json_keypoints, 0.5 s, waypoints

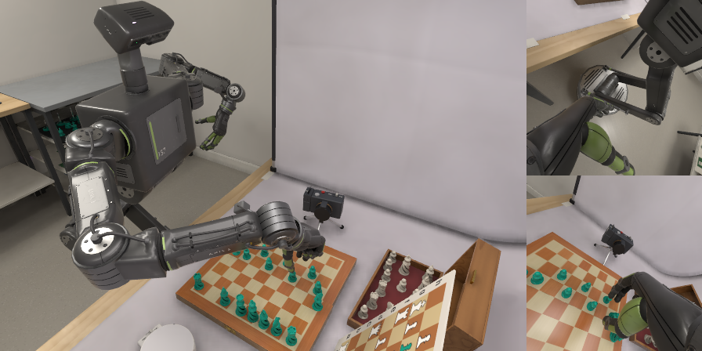R 539 -188 862, 0 0 -100, 31 95 0, 32, tips 15 23 125, 24 70 125, 7 71 125, -10 40 66, -21 39 60. L -15 346 856, -85 -20 -48, -49 63 60, 96, tips 15 12 123, 21 -106 124, 4 -106 125, -13 -107 122, -28 -104 102. Base. Camera 659 -722 1453, -30 78 -55, 94 34 -1
{"right": {"points": [539.0, -188.4, 982.0, 531.3, -213.1, 862.0, 547.5, -163.8, 862.1], "thumb": [15.0, 23.3, 124.6], "index": [24.1, 69.9, 125.1], "middle": [6.7, 70.5, 125.2], "ring": [-9.6, 40.2, 65.7], "little": [-21.5, 38.6, 59.8]}, "left": {"points": [87.3, 370.9, 913.2, -43.5, 383.0, 890.4, 13.3, 309.8, 820.7], "thumb": [15.0, 12.0, 123.1], "index": [21.1, -105.7, 124.2], "middle": [4.0, -106.2, 125.3], "ring": [-12.6, -106.9, 121.5], "little": [-28.2, -104.4, 102.2]}, "base": [0.0, 0.0, 0.000]}

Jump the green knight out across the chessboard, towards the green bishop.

{"right": {"points": [596.9, -227.9, 969.7, 582.6, -248.6, 849.5, 613.6, -206.5, 849.9], "thumb": [15.3, 23.7, 124.6], "index": [24.1, 70.0, 125.1], "middle": [6.6, 70.6, 125.1], "little": [-21.1, 38.6, 59.0]}, "left": {"points": [87.3, 371.2, 913.2, -43.4, 383.3, 890.3, 13.4, 310.0, 820.7]}}
